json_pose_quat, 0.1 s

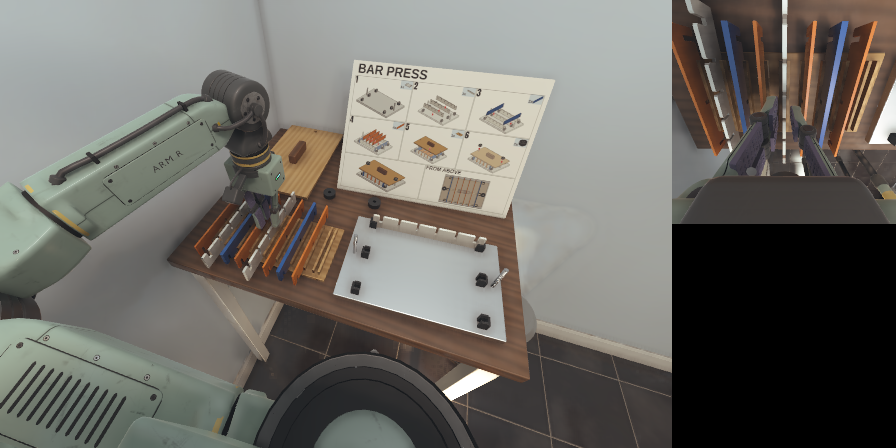R 572 245 914, 0 0 -100, -8 -100 0, 16. Base. Head 14 50. Camera 231 18 1344, 63 15 -76, 24 -97 0
{"arm": {"position": [0.572, 0.245, 0.914], "rotation": [0.001, 0.999, -0.042, 0.000], "gripper": 0.016}, "base": [0.000, 0.000, 0.000], "head": [0.239, 0.865]}

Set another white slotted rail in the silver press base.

{"arm": {"position": [0.572, 0.245, 0.902]}}
